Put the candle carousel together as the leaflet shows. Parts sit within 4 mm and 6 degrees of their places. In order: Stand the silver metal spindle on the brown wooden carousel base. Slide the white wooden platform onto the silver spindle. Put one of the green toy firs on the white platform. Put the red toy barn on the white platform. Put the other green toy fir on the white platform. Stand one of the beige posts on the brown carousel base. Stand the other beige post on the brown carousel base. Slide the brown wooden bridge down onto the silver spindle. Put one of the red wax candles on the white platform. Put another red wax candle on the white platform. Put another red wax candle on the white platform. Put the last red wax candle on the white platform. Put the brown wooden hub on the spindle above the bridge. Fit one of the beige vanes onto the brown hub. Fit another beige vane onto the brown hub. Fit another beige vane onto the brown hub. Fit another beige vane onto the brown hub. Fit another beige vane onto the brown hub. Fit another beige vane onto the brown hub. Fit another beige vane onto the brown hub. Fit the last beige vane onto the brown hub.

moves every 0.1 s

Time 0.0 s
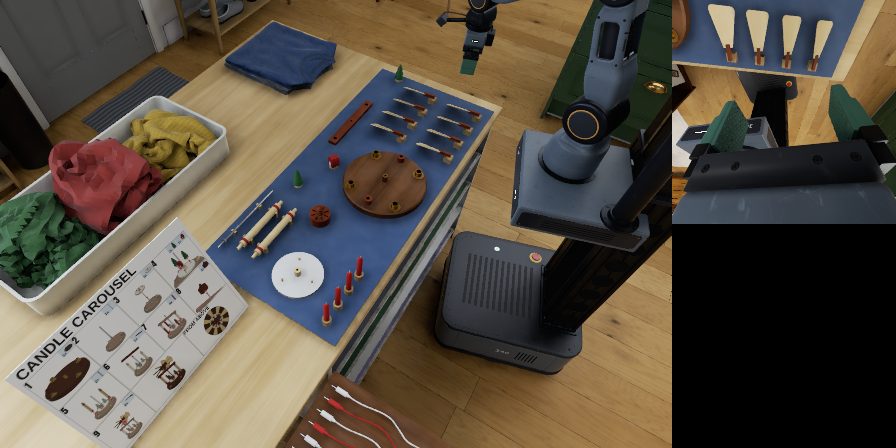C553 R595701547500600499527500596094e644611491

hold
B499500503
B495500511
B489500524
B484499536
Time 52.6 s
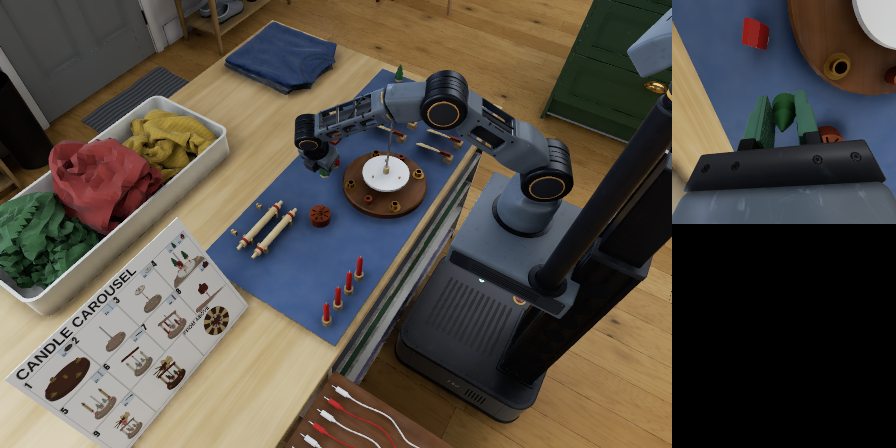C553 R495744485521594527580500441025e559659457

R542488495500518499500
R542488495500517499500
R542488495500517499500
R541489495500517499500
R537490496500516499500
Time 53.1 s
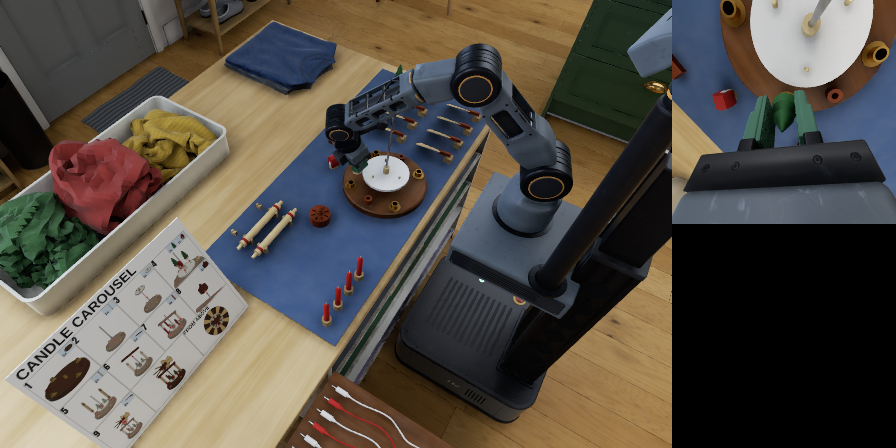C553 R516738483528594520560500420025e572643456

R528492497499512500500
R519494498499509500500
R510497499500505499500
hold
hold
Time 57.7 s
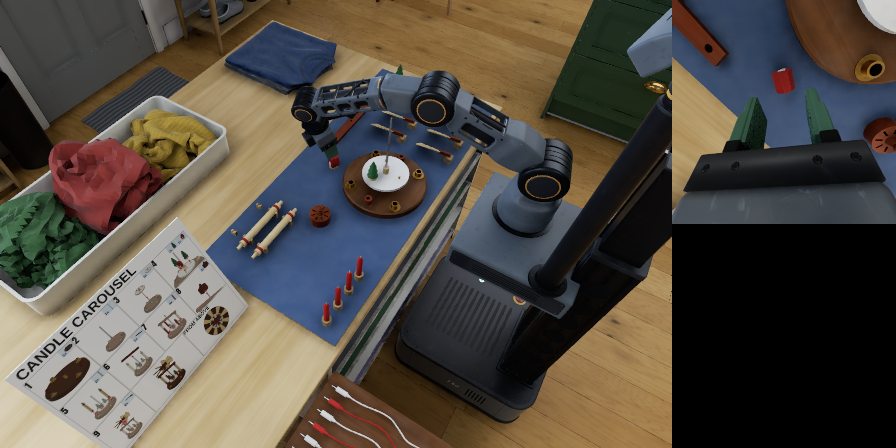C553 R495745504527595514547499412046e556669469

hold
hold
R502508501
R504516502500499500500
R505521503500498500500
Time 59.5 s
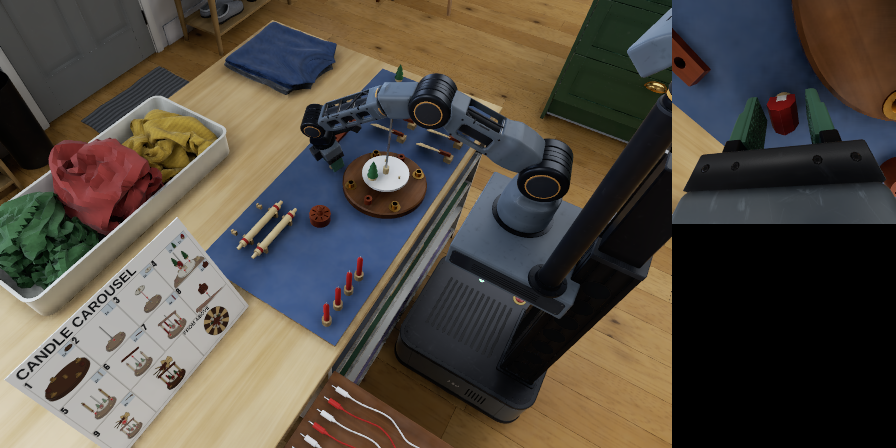C553 R499760506526595515552499414046e555673471

hold
R500500500500500500462
hold
hold
hold
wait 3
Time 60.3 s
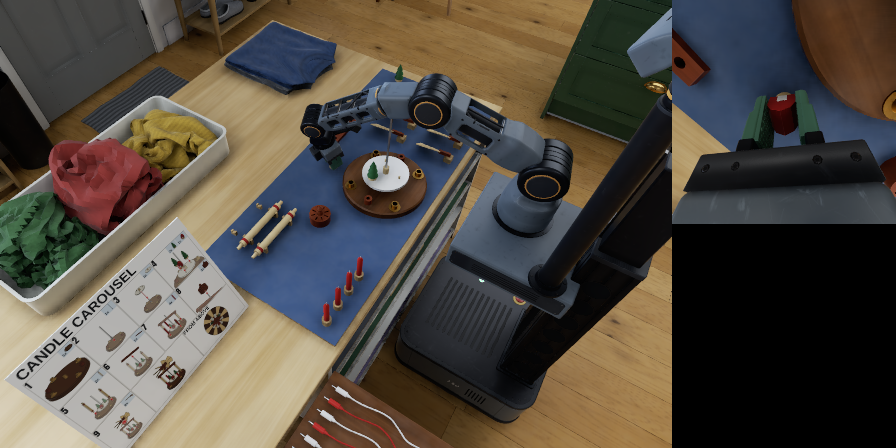C553 R499760506526595515552499414027e555673471

R500489499
R499478496500498501500
R498473484499494502500
R497474472497489502500
R496476463495485503500
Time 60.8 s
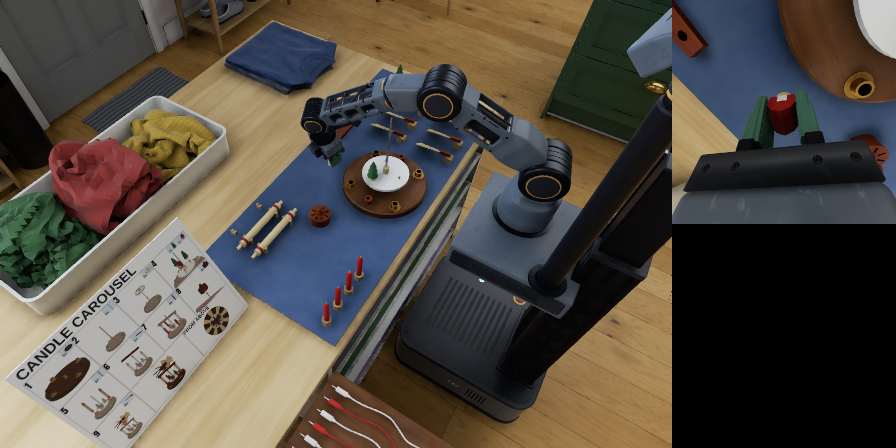C553 R498750499522596515559499419027e558664467

R496479459494483503500
R497481458495483503500
R499482461495483502500
R503483464496483501500
R506485468497483501500
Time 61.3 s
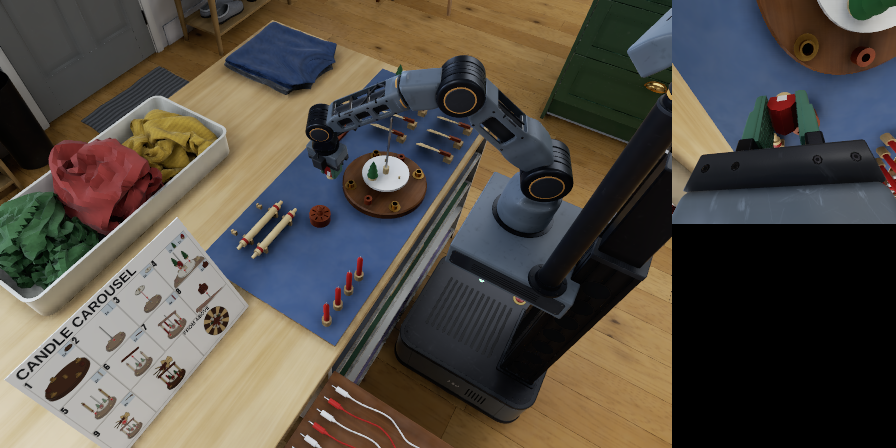C553 R498739476512598512584496446027e564651456

R510486471498482501500
R513486473498482501500
R515486476499482500500
R516487478500482500500
R518489480501482500500
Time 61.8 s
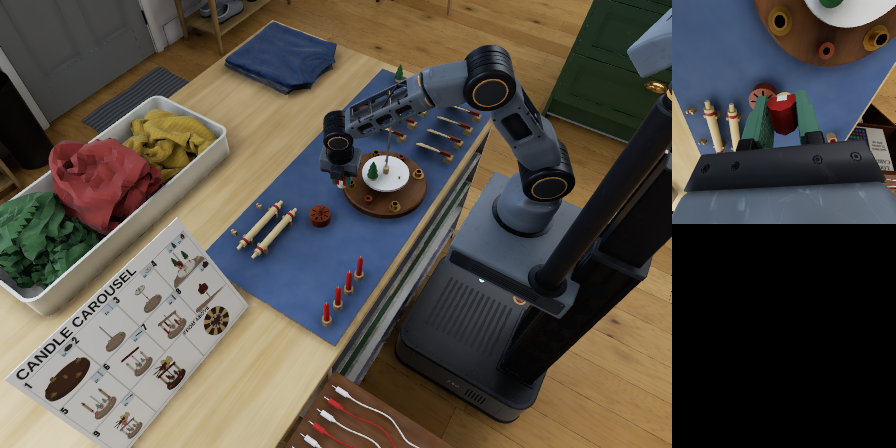C553 R505731462506599514598497479027e574640449

R519489481501482500500
R520489483501483501500
R521490484501482501500
R521492487502482501500
R521493491502482501500
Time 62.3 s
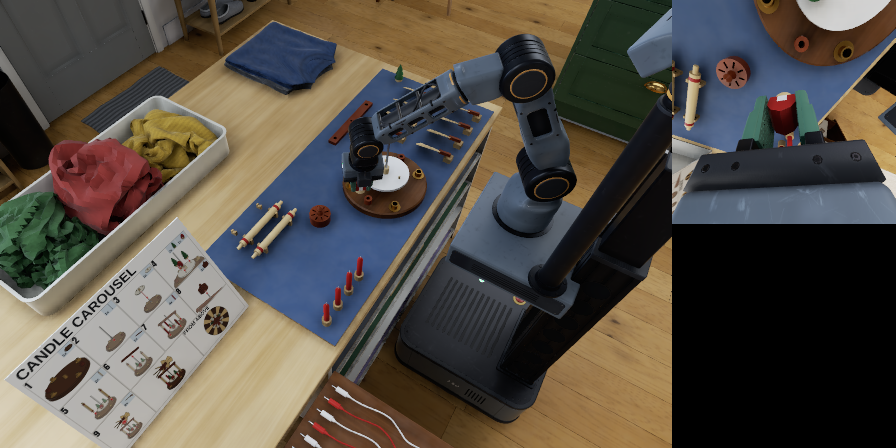C553 R516726454499598518599499510027e587632444

R522495496502482501500
R522498500502482501500
R521500504502483501500
R520502508502483501500
R520504513502482501500
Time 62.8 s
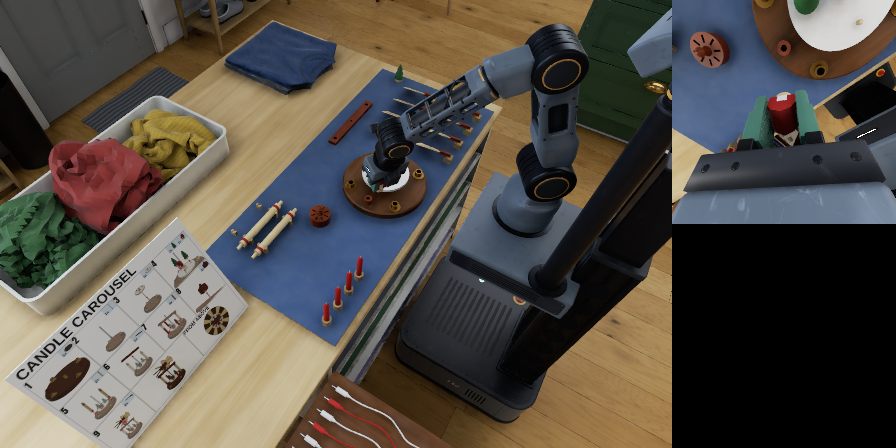C553 R529726455490598520589500546027e600626444

R521506517502482501500
R521509521502482501500
R520511526502483501500
R519513530502483501500
R519514532502484502500
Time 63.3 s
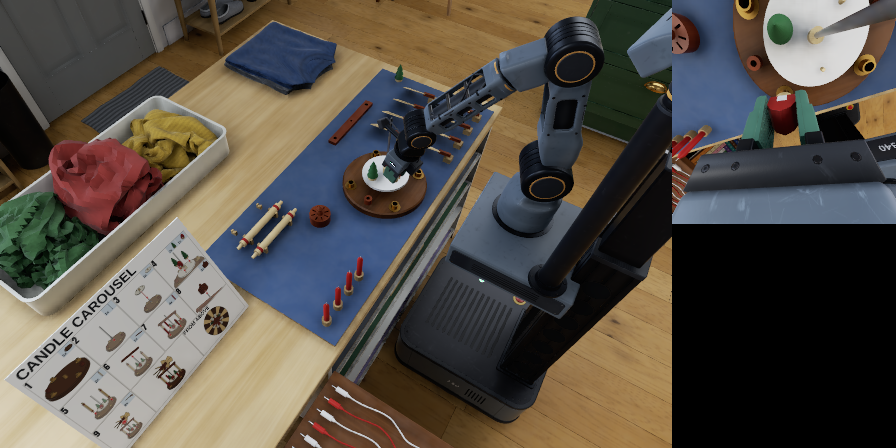C553 R539731467482597518570500571027e608625447

R516514530502486502500
R513512527502488501500
R509509520502492500500
R506506513501495500500
R503502507
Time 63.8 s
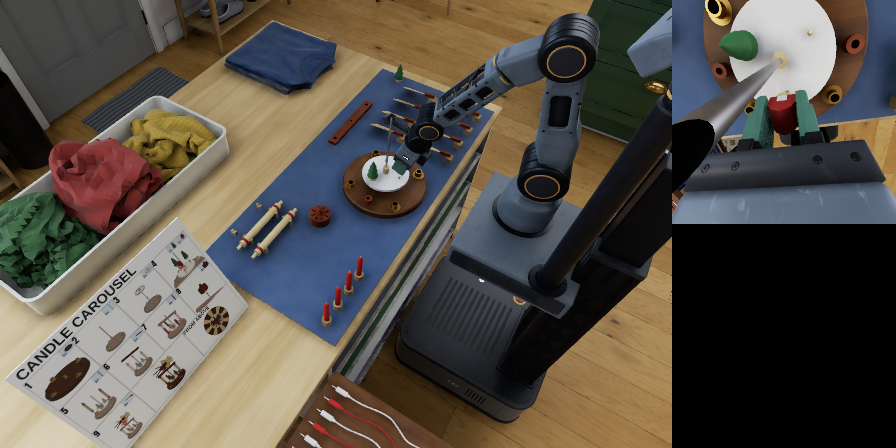C553 R545737480476596516555500584027e608625450

hold
hold
hold
R499507500
R499514499
R499514499500499500500
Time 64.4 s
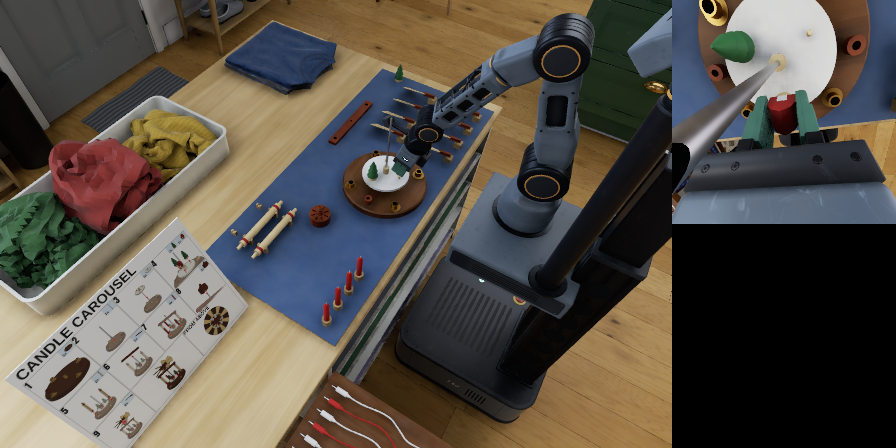C553 R545740480476596516555500583027e605626452

R500509500
R500507500
R500507500
hold
hold
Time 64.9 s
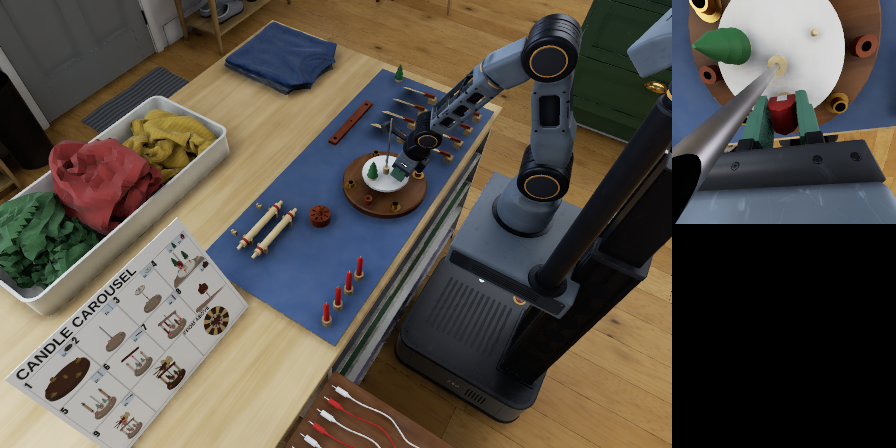C553 R545744480476596516554500584027e601627453

hold
R500502500
R501505500
hold
R500501500
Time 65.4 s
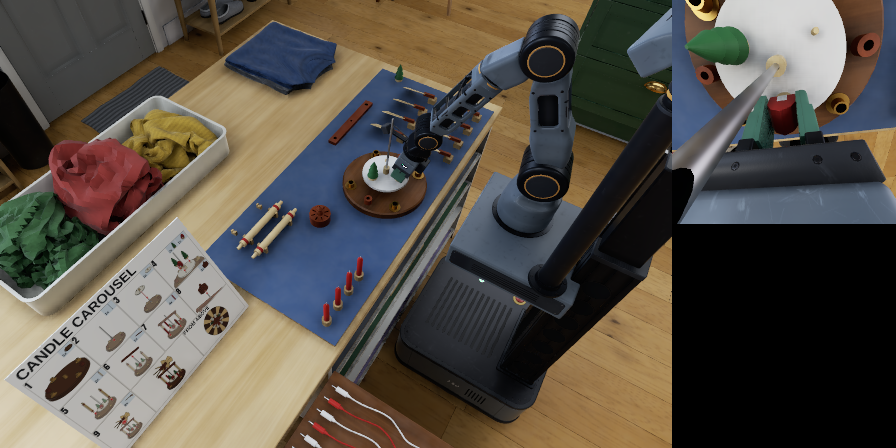C553 R545745480476596516554500584027e600627454

hold
hold
R500500500500500500512
hold
hold
hold
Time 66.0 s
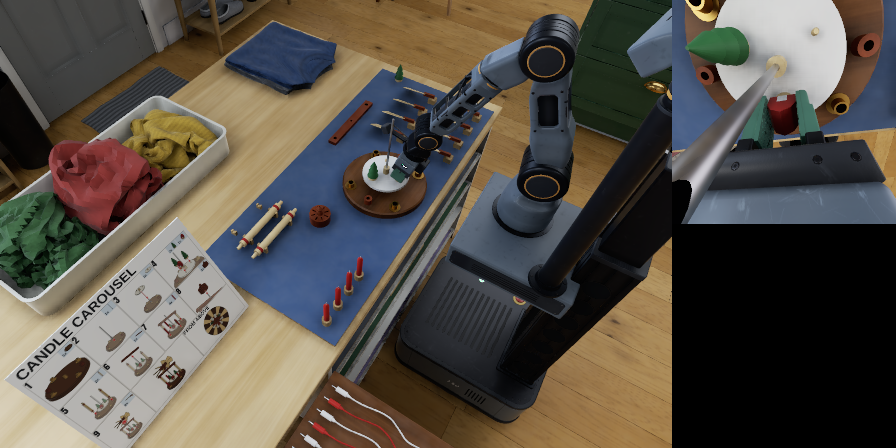C553 R545745480476596516554500584032e600627454

hold
hold
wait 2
R503490498500500500507
R505480497
R507475497
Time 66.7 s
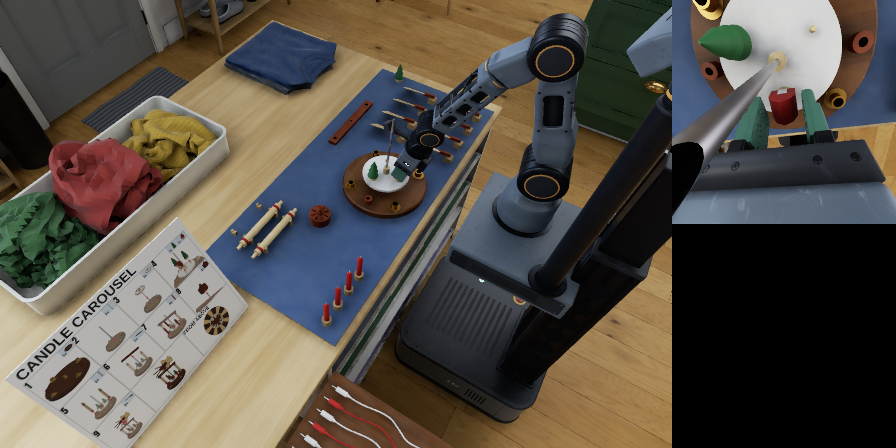C553 R546741479476596516554500584039e605625452

R507475501501501500500
R507480516501502501500
R507487533501502502500
R506496546501502502500
R506502551502503502500
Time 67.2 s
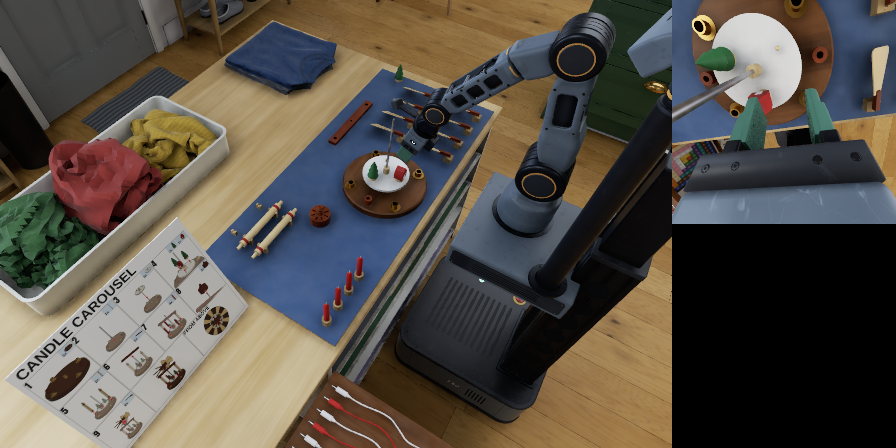C553 R550732491474595518557500582046e613624451

R505504552502503502500
R506505553502503502500
R506505553502504502500
R505505553503504502500
R505505553503503502500
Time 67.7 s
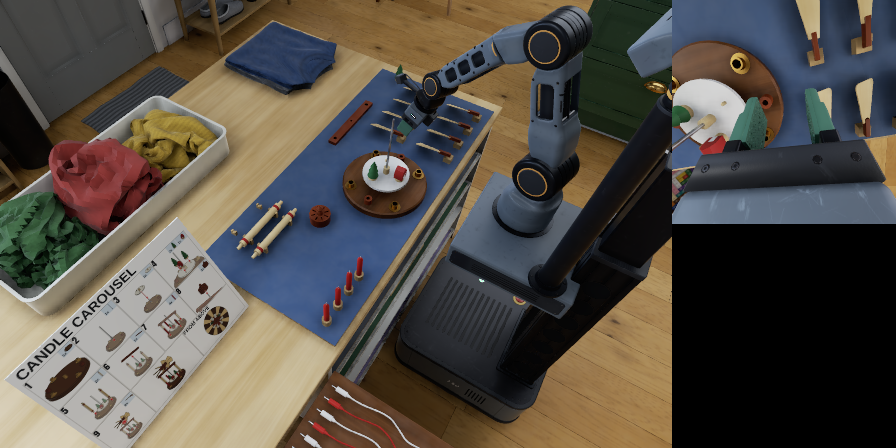C553 R553735520471593523562500579046e606627464

R506505553502503502500
R506505554502503502500
R505505553502503503500
R505505552503503503500
R506505553503504502500
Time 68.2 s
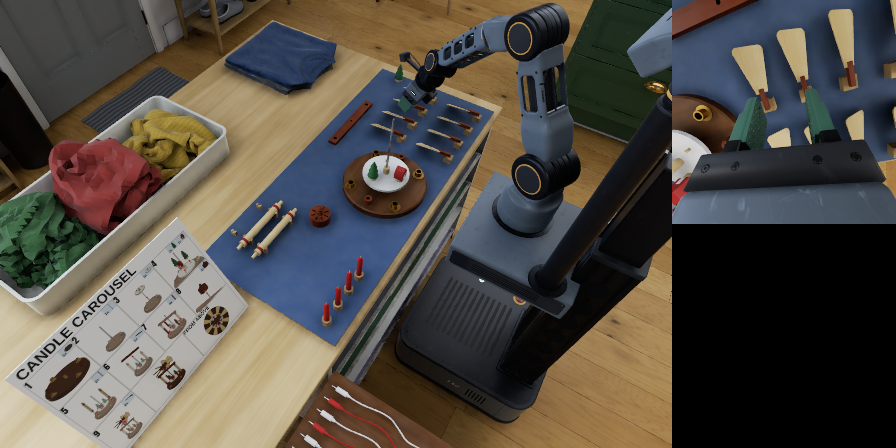C553 R556737546468591527565501576046e603635480

R505505553502504502500
R505505553502503502500
R505505553503503502500
R505505553503503502500
R505505552503503502500
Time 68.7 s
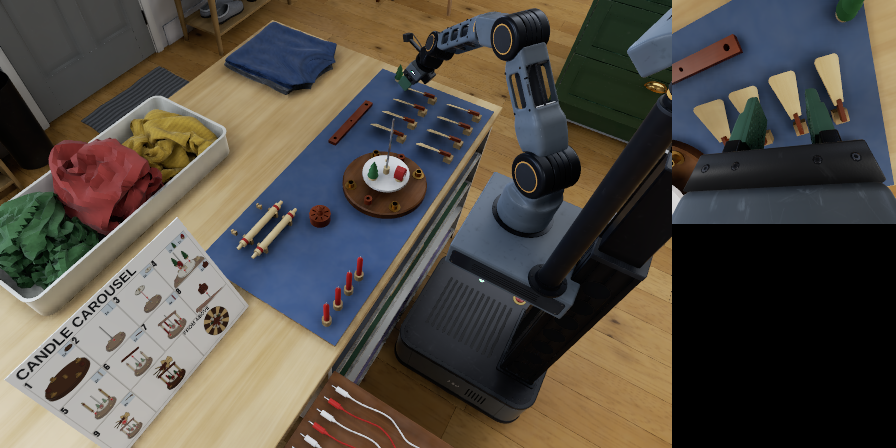C553 R559739578466588533570500571046e602647497

R505505552502503502500
R505505551502504502500
R505505548503504502500
R503504537
R502503525501501501500
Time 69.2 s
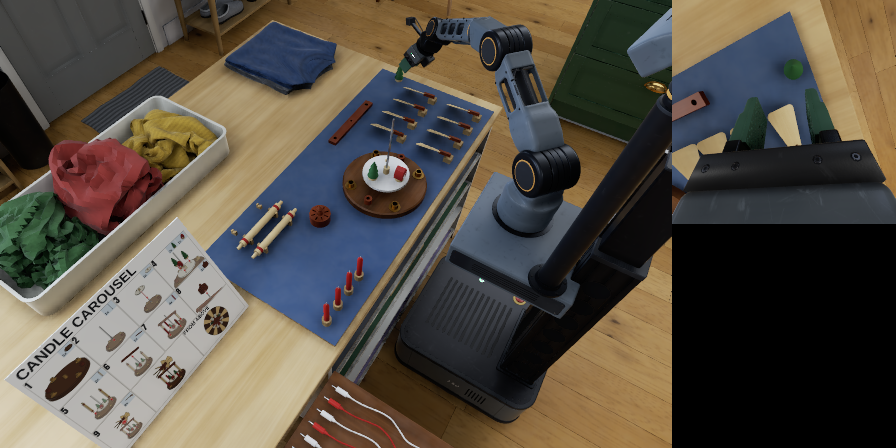C553 R562742603465586537574500567046e602665510

R501501512501501501500
R500501503
hold
hold
hold
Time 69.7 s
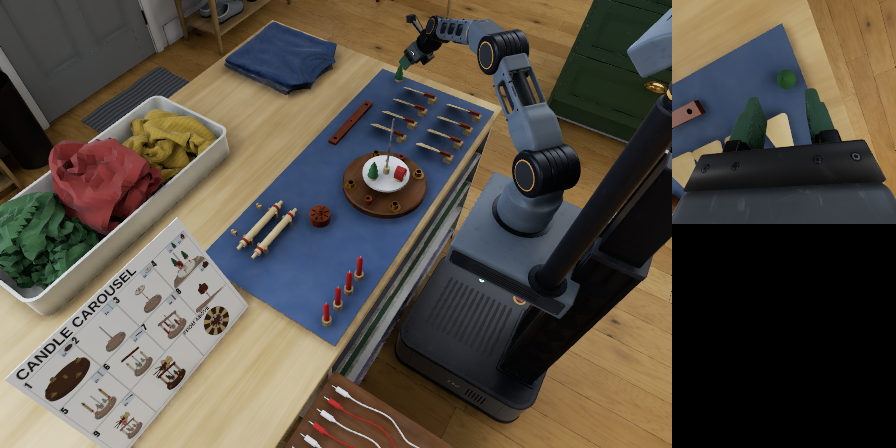C553 R562742607465585538574500567046e602668512

hold
R499500500
hold
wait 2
R496508504
R493517508
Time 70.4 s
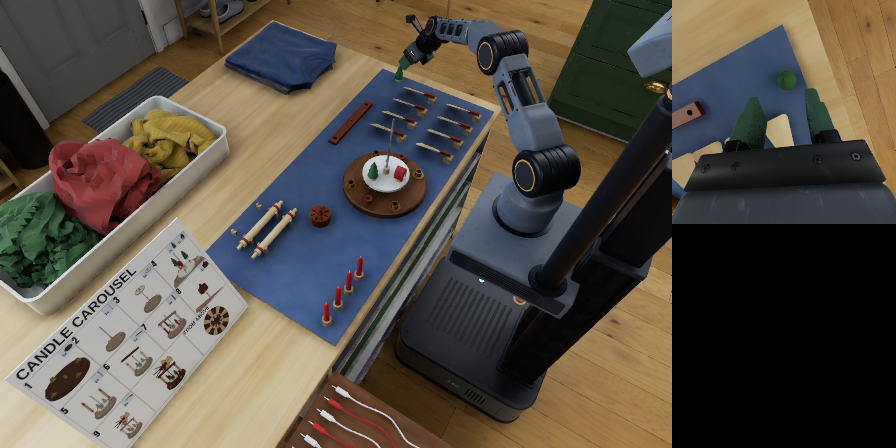C553 R561743607465585538574500567046e602670513

R491524511
R490524512
R491522510
R493518508
R495513506
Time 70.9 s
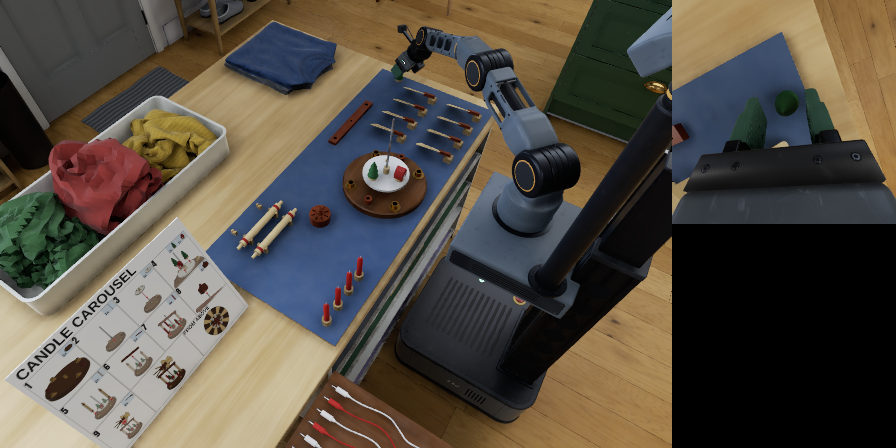C553 R556755613465586538574500567046e599686517

R496509504
R498504502
hold
hold
R500500500500500500460
R500500500500500500460
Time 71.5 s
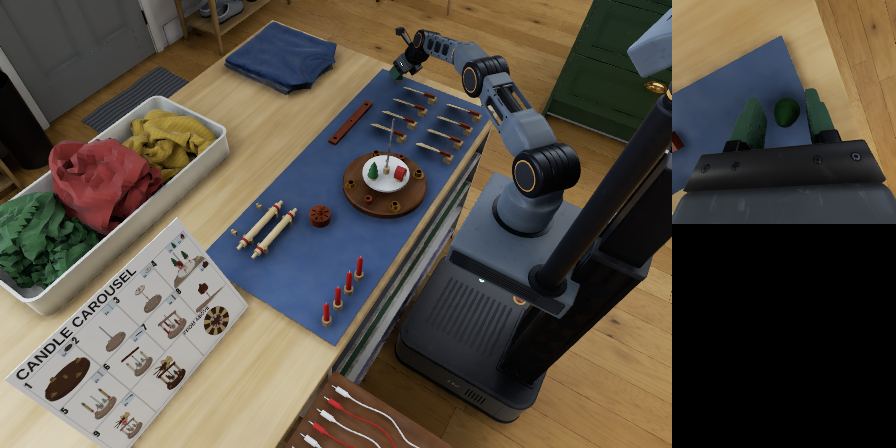C553 R555758614465586538574500567046e598690518

R500500500500500500460
R500500500500500500460
hold
hold
hold
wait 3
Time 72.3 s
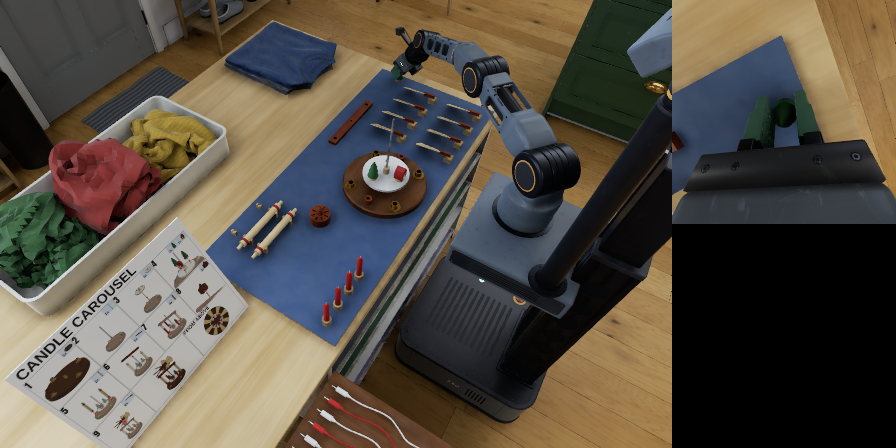C553 R555758614465586538574500567026e598690518

R499489499
R498479495500498500500
R492477482500493499500
R485481469500488499500
R480485458499485499500
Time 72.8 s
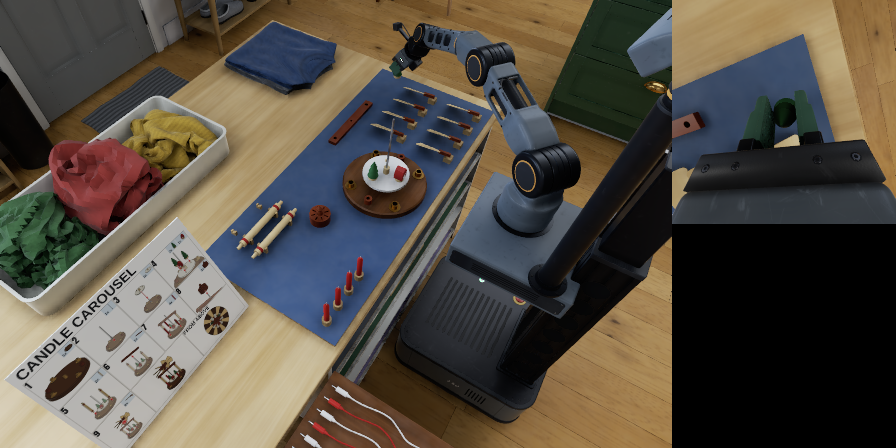C553 R552749606462586535567500574026e598677514

R480490453499483499500
R482493450499482500500
R486493448499482500500
R489493446499482499500
R492494447499483499500
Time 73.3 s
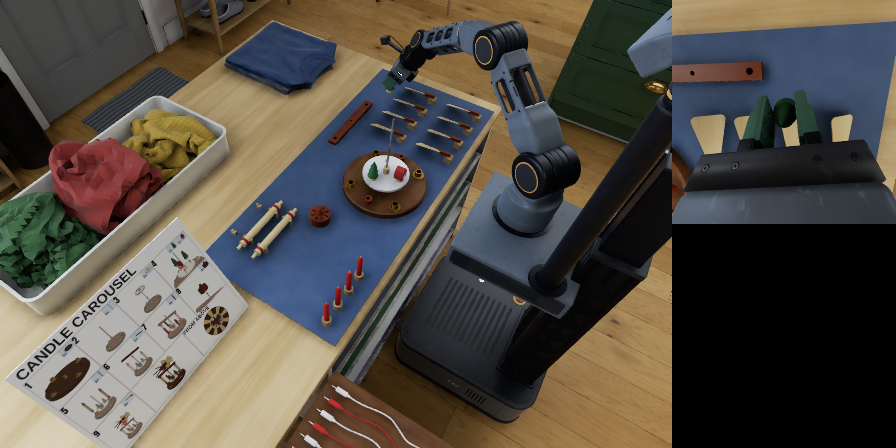C553 R543744581454586522543500590026e596657503

R494495447499483500500
R495495446500483500500
R496495445500483500500
R496495446500483500500
R496495446499483500500
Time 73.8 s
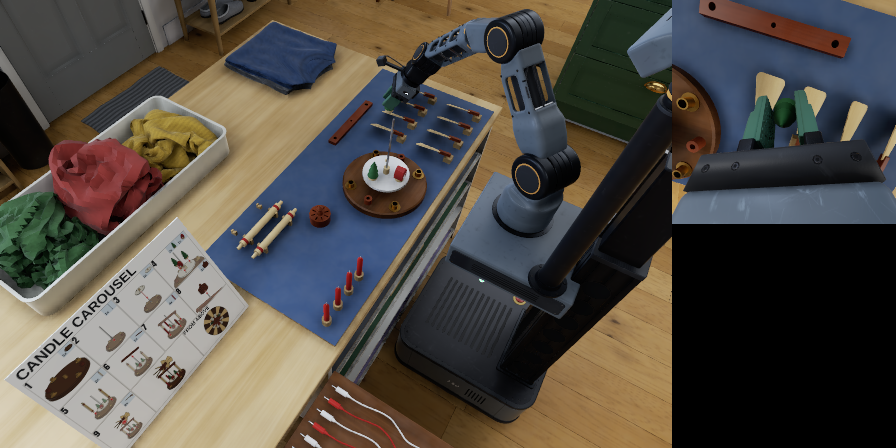C553 R541741552450586507513499599026e597643490

R496494445499483500500
R495494447499484500500
R494494447499484500500
R494493446499483500500
R494493446499483500500
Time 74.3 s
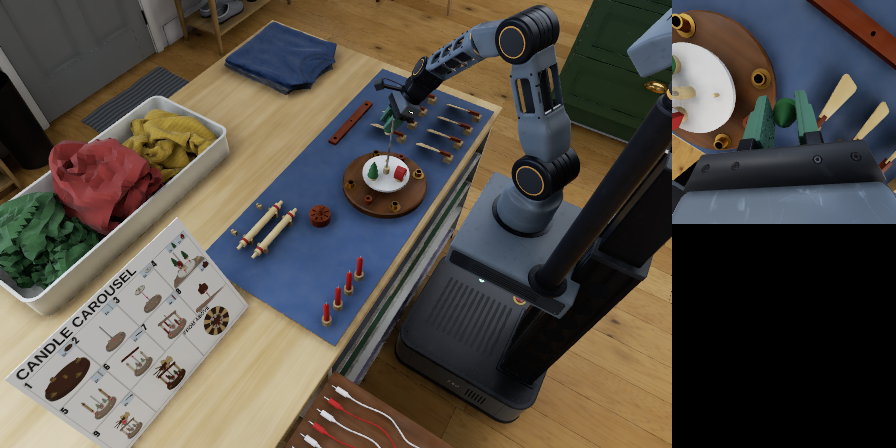C553 R538738519451586490479500598026e598634477

R494493449499484501500
R493493452499485501500
R495494462499488500500
R496496474499492500500
R498498487499495500500
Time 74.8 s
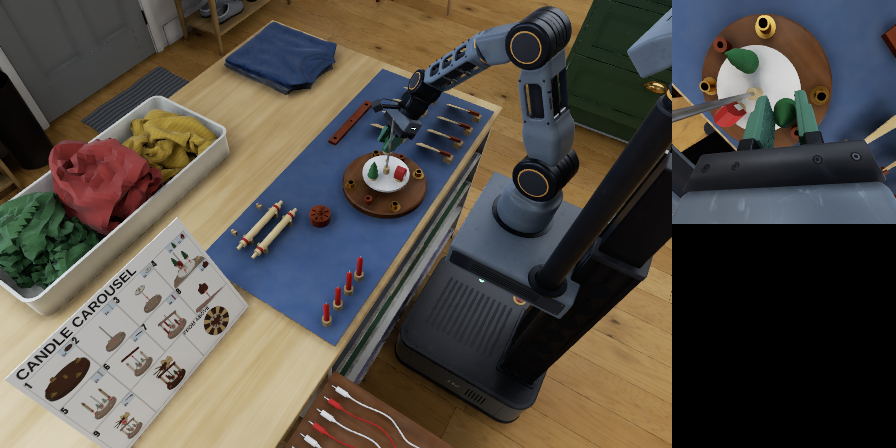C553 R535735497454586478457500590026e600630467

hold
R500500500500500500500
hold
R500501500
R500507500
R500513499501500500500
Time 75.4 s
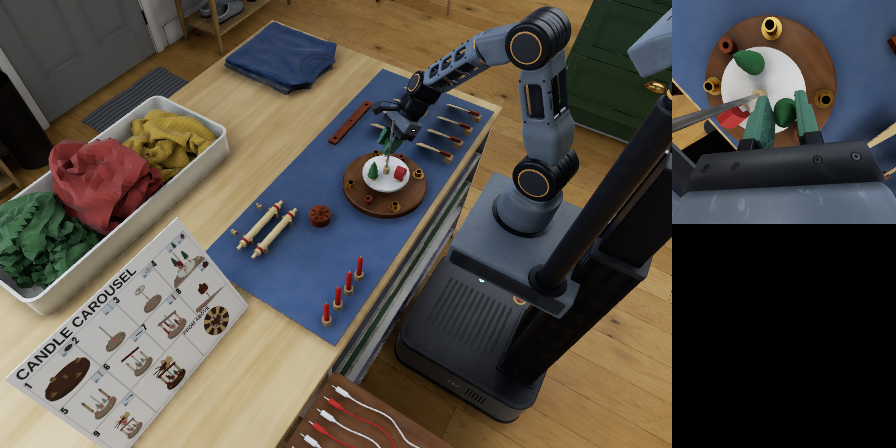C553 R535736495454586476455501589026e599631467

R500513499
R500510500
R500507500
R500506500
R500504500
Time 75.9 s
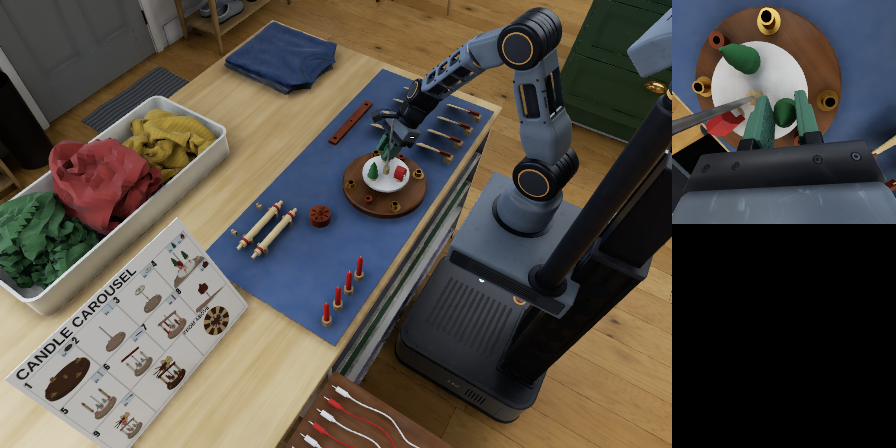C553 R535741495455586477455500589026e596632470

hold
hold
R500502500
R499504500
R499503500
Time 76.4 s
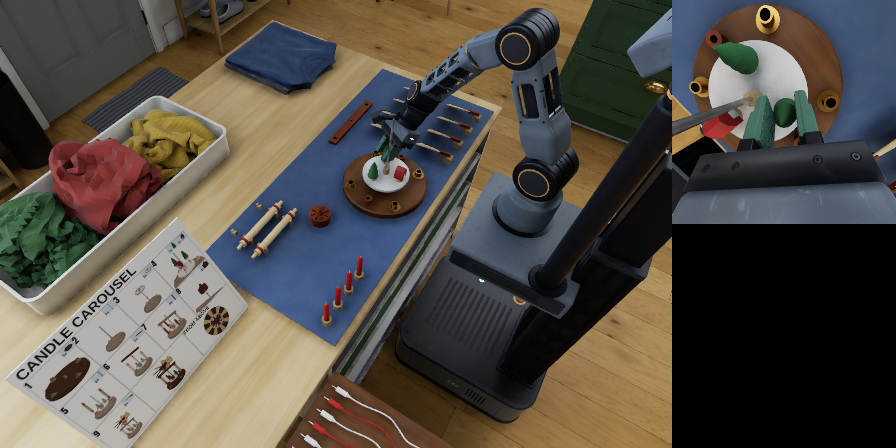C553 R535742495454586477455500589026e596633470

hold
hold
hold
hold
R500501500500500500514
hold
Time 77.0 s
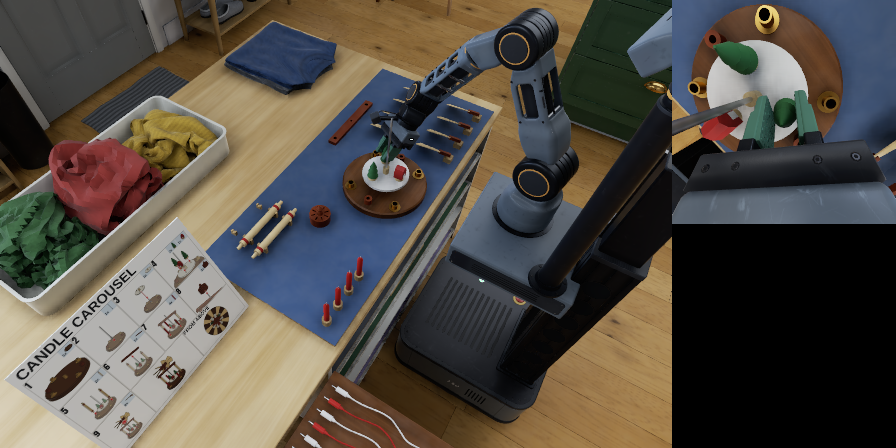C553 R535743495454586477455500589026e595633471

hold
R500500500
hold
hold
hold
